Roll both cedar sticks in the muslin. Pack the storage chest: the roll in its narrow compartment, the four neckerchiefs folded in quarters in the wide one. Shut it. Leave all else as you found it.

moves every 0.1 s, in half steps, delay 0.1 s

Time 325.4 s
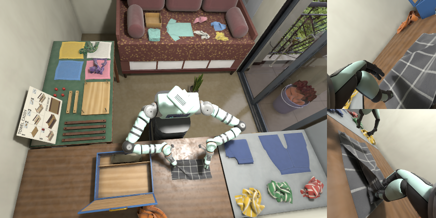C563 R556888314515597479556474421000t512535604i522539605m502539606e463834339 L616874315499598483507517598040t512487604i518434605m503434605e683826384

R502466472502508500500
R500462468500508500500e509468490
R500464466500508500500
R502470462500506500500
R502474458500506500500
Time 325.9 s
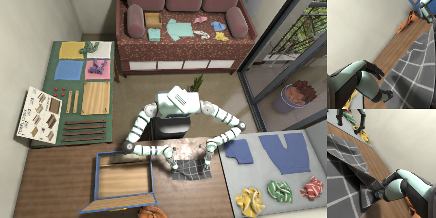C563 R556879305513597479550475417000t512535604i522539605m502538606e465827337 L616874315499598483507517598040t512487604i518434605m503434605e683826384

R502476456500506500500
R504478460500506500500
R502484470500506502500
R499494484
R496508508498502500500
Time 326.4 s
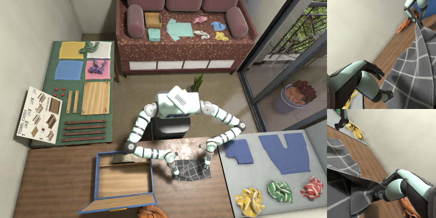C563 R557875295511597479546477414000t512535604i522539605m502538606e468823335 L616874315499598483507517598040t512487604i518434605m503434605e683826384

R492520530
R494528540e496520504
R494530538
R496530536
R496532536
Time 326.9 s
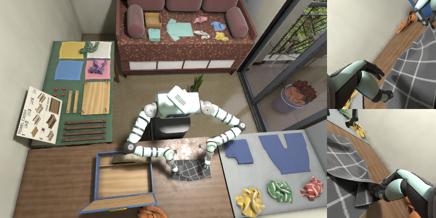C563 R556883304511597478546476414000t512535604i522539605m502538606e467829336 L616874315499598483507517598040t512487604i518434605m503434605e683826384

R496528530
R497520524
R497514518
R497508512
hold
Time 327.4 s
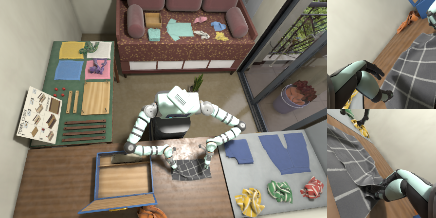C563 R555889309511597478546476414000t512535604i522539605m502538606e466834338 L616874315499598483507517598040t512487604i518434605m503434605e683826384

hold
hold
L499504510502504498500t500495501i500505500m500505500
L501512520506510498500
L500522530510518499500t500495500i500505500m500505500
L500530536512522497500t500495499i500503499m500502499
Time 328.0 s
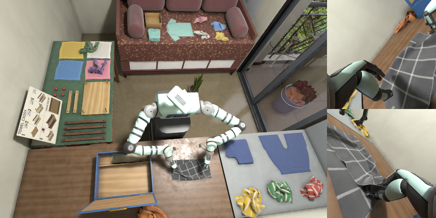C563 R555889309511597479546476414000t512535604i522539605m502538606e466835338 L617876318499599486513514598032t513483605i518438605m503439605e684825386

L502532540514522497500t500499500i500501500m500501500
L502532540514522499500
L500536532512520499500
L501538524510514499500
L499534516506508498500
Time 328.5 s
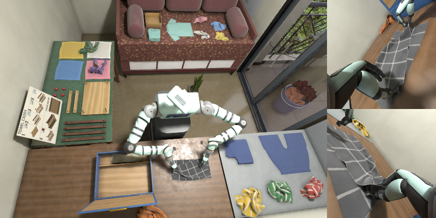C563 R555889309511597479546476414000t512535604i522539605m502538606e466835338 L617885327499600497531503595029t512482605i517440605m503440605e686825390

L500528508
L500520502
L500512502
L498504502
L498500502
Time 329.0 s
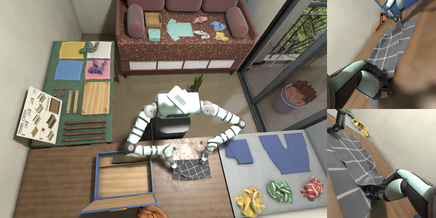C563 R555889309511597479546476414000t512535604i522539605m502538606e466835338 L617893329500600500535500594029t512482605i517440605m503440605e686828391

hold
hold
hold
L500500502
hold
hold
hold
Li501501500
hold
hold
L498500502
hold
L500502502
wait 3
Lt500494500i500505500m500505500
L500500504
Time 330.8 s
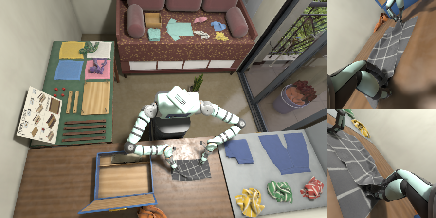C563 R555889309511597479546476414000t512535604i522539605m502538606e466835338 L617893329500600499535501594029t512482605i518441605m503440605e686829391

L500500506t500494500i500505500m500505500
Lt500495500i500505500m500505500
L502500506t500495500i500505500m500505500
Lt500495500i500506500m500505500
Lt500494500i500506500m500505500
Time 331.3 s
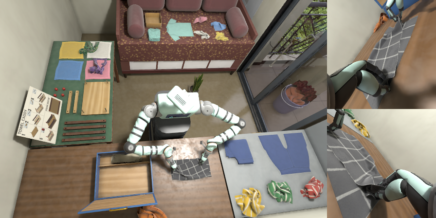C563 R555889309511597479546476414000t512535604i522539605m502538606e466835338 L618893330500600499535501594012t513473605i518448606m503449605e686829391

L500502504t500494500i500506500m500505500
L500502506t500494500i499506500m500505500
Lt500494500i499507500m500505500
L502502506t500492499i500508498m500506499
R500498502 L502502506t500491498i500503498m500507499
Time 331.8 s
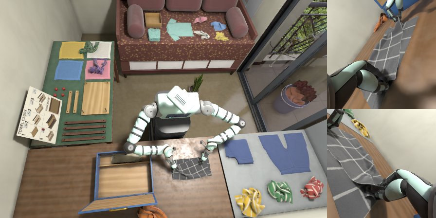C563 R555889309511597479546476414000t512535604i522539605m502538606e466835338 L617893330500600499535501594002t513468606i518453607m503454606e686828391

Li500506498m500503499
Lt501484495i499510496m501505497
Lt502477492i498514494m501506496
Lt502476491i498514494m501507496
hold
hold
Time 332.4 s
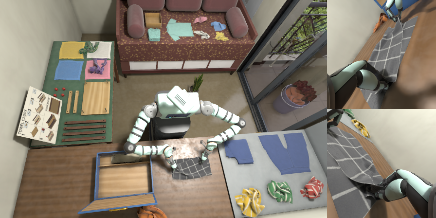C563 R555889309511597479546476414000t512535604i522539605m502538606e466835338 L618893331500600500535500594000t511468606i515458605m504455606e686828392

L502496500
L504488498
L508480494
L509474490
L511474489
L511476487
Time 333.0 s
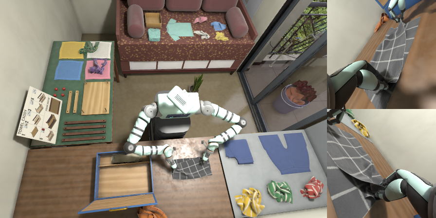C563 R555889309511597479546476414000t512535604i522539605m502538606e466835338 L619890329500600500535500594000t511468606i515459605m504455606e687825392

L511478489
L508482492
L506488494
L502492496
L500494500
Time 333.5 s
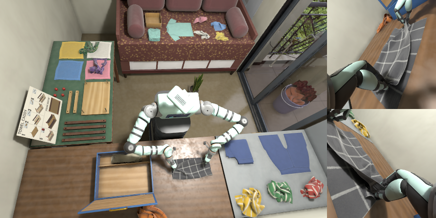C563 R555889309511597479546476414000t512535604i522539605m502538606e466835338 L622886326500600500535500594000t510468606i515459605m504456606e687822393

hold
hold
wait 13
R500488496502502500500 L502490492498500500500
R503478490 L505480482496502502500
R503468482e507470490 L508470470496502502500
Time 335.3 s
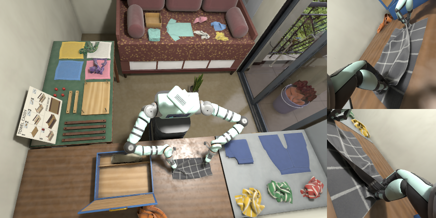C563 R555888308511597479545477414000t512535604i522539605m502538606e467833337 L623884324500600499535501594000t510468606i515459605m504456606e687820392

R503460476502500500500 L510464462494502502500
R503458474 L508462460494502502500
R505458474502500502500 L510462460494502502500
R506460470 L510464457494502502500
R506464468502500502500 L511468455494502502500
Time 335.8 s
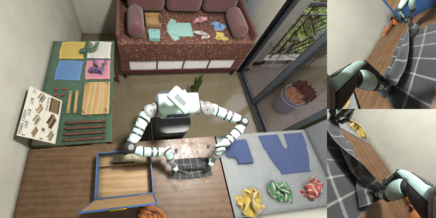C563 R557879302510598481545478413000t512535604i522539605m502538606e468825335 L625876315498600494537506593000t510468606i515459605m504456606e686818390

R506468464 L509472454
R504472460 L509474452
R504474460 L509478450
R506474458 L509478448
R506476458 L509478448
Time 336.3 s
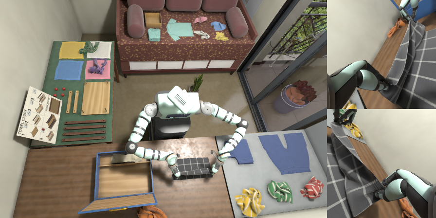C563 R558871291509598482545480413000t512535604i522539605m502538606e471820334 L628869301497600492538508592000t510468606i515459605m504456606e684818384

R504478458e518484493 L507480448
R504482456 L507484448
R505486454 L507486448
R505490454 L505490448
R503494454 L505494446
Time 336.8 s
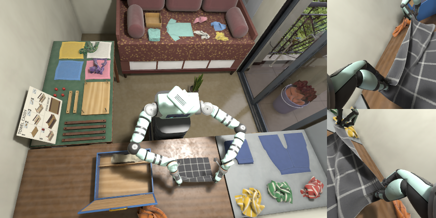C563 R560867279509598482545480413000t512535604i522539605m502538606e476816332 L631865286497600493538508592000t510468606i515459605m504456606e678820374

R503496452 L505496446
R503496454 L505496448
R504496462 L504496456
R504496470 L504496466
R499496480 L501496478
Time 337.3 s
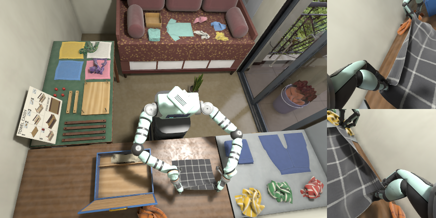C563 R562866265509598482546480413000t512535604i522539605m502538606e483817330 L633865270497600493538508592000t510468606i515459605m504455606e668823363

R499496490 L499496486
R498496496
hold
hold
L500496502
